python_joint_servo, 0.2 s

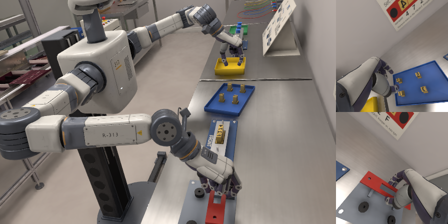R joints -43 103 39 102 83 -49 27, 554 -448 79, 0 0 -100, 100 0 0, 35, tips 15 21 124, 24 70 126, 7 71 125, -10 40 61, -21 40 55. L joints 100 50 -83 116 68 -85 65, 541 177 161, 0 0 -100, -100 1 0, 22, tips 15 -21 124, 15 -73 125, 6 -43 74, -10 -40 66, -21 -39 60. Torso joints 652. Base. Camera 639 -942 612, -30 81 -51, 95 27 -14
right.servo_j([-0.757, 1.803, 0.686, 1.776, 1.442, -0.856, 0.468])
right.gripper.move(0.035)
right.move_thumb(0.015, 0.021, 0.124)
right.move_index(0.024, 0.070, 0.126)
right.move_middle(0.007, 0.071, 0.125)
right.move_ring(-0.010, 0.040, 0.061)
right.move_little(-0.021, 0.040, 0.055)
left.servo_j([1.746, 0.881, -1.452, 2.030, 1.194, -1.481, 1.142])
left.gripper.move(0.022)
left.move_thumb(0.015, -0.021, 0.124)
left.move_index(0.015, -0.073, 0.125)
left.move_middle(0.006, -0.043, 0.074)
left.move_ring(-0.010, -0.040, 0.066)
left.move_little(-0.021, -0.039, 0.060)
torso.move(0.652)
base.move(0.000, 0.000, 0.000)

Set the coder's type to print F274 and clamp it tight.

right.servo_j([-0.735, 1.861, 0.684, 1.881, 1.382, -0.887, 0.642])
right.gripper.move(0.020)
right.move_thumb(0.017, 0.043, 0.119)
right.move_index(0.023, 0.058, 0.123)
right.move_middle(0.006, 0.060, 0.122)
right.move_ring(-0.010, 0.041, 0.058)
right.move_little(-0.021, 0.041, 0.053)
left.move_thumb(0.015, -0.020, 0.124)
left.move_middle(0.006, -0.043, 0.073)
left.move_little(-0.022, -0.039, 0.059)
